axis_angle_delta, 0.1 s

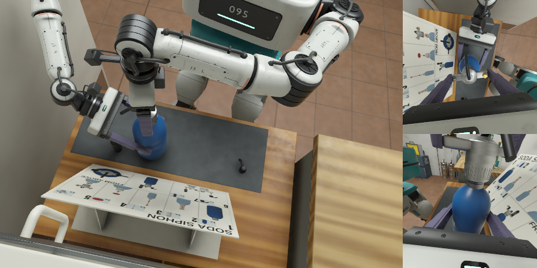R 433 -104 106, -8 92 -38, 100 9 0, 92. L 431 -115 253, 0 0 -100, -89 -45 0, 106. Base. Camera 719 73 931, -38 -6 -92, -37 92 10

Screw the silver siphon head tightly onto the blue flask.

right position: 0.0 -0.1 0.0; rotation: 0.94 0.10 0.34 0.2; gripper: 8.7
left position: 0.0 0.1 -0.1; rotation: -0.02 0.13 -0.99 0.4; gripper: 9.7
base: 0.0 0.0 0.0
